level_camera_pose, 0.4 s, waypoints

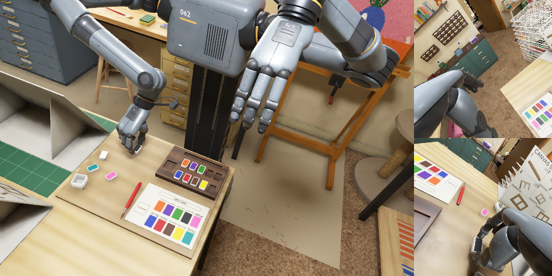R -138 697 638, 1 100 0, -58 0 -82, 13, tips 16 25 123, 25 66 125, 6 44 70, -13 40 61. L 121 287 397, 0 100 0, 43 0 90, 96, tips 17 13 122, 29 -106 123, 6 -107 125, -18 -107 121. Camera 742, 10 70 71, 99 -14 0
R466674409501600500442500418013t500500500i500500500m500500500r500500500 L530572349500600500543500590096t500500500i500500500m500500500r500500500

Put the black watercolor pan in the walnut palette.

R488670403501600500444500417000t501507499i499493498m500500496r500501497 L531572349500600500543500590096
